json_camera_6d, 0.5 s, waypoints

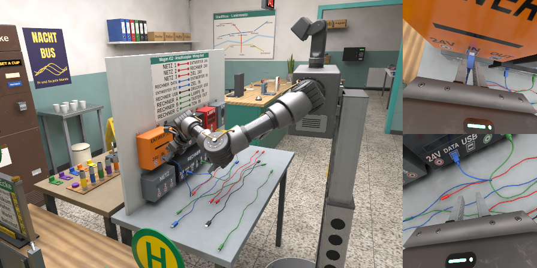R 59 198 1493, -44 64 63, 64 -26 72, 27. L -162 118 1337, -50 68 53, 49 -29 82, 15. Base. Camera 1622, -3 -95 -32
{"right": {"position": [0.059, 0.198, 1.493], "rotation": [-0.625, -0.724, 0.292, 0.642, -0.264, 0.719], "gripper": 0.027}, "left": {"position": [-0.162, 0.118, 1.337], "rotation": [-0.714, -0.675, 0.187, 0.488, -0.287, 0.825], "gripper": 0.015}, "base": [0.000, 0.000, 0.000]}

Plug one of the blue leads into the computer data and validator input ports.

{"right": {"position": [0.059, 0.198, 1.494], "rotation": [-0.626, -0.723, 0.291, 0.641, -0.264, 0.721], "gripper": 0.027}, "left": {"position": [-0.177, 0.115, 1.345], "rotation": [-0.712, -0.678, 0.183, 0.487, -0.288, 0.824], "gripper": 0.000}, "base": [0.000, 0.000, 0.001]}
